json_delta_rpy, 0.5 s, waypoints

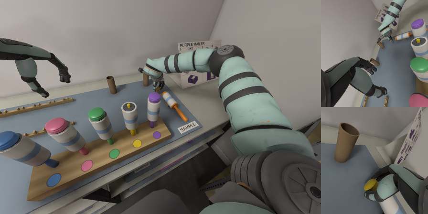R 642 -329 878, 3 11 -99, 38 -92 -9, 32, tips 13 18 104, 18 63 105, 3 62 105. L 490 64 1116, -1 1 -100, -78 62 2, 49, tips 13 -8 105, 18 -70 105, 3 -70 105. Base. Head -29 37. Camera 173 -43 1303, 56 -39 -73, -48 -87 10

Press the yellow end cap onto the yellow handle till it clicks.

{"right": {"position": {"x": 6.9, "y": 37.0, "z": -1.8}, "rotation": {"roll": 8.2, "pitch": -15.2, "yaw": 16.5}, "grip": 0.22, "thumb": {"thumb_x": 0.9, "thumb_y": 9.0, "thumb_z": -1.5}, "index": {"index_x": -0.4, "index_y": -7.5, "index_z": -1.2}, "middle": {"middle_x": 0.1, "middle_y": -3.0, "middle_z": -0.9}}, "left": {"position": {"x": 0.2, "y": -0.1, "z": -0.1}, "thumb": {"thumb_x": -0.2, "thumb_y": -0.1, "thumb_z": 0.0}, "index": {"index_x": 0.0, "index_y": -0.2, "index_z": 0.0}, "middle": {"middle_x": 0.0, "middle_y": -0.4, "middle_z": 0.0}}, "base": {"forward": 0.1, "left": -0.2, "turn_left": 0.0}}
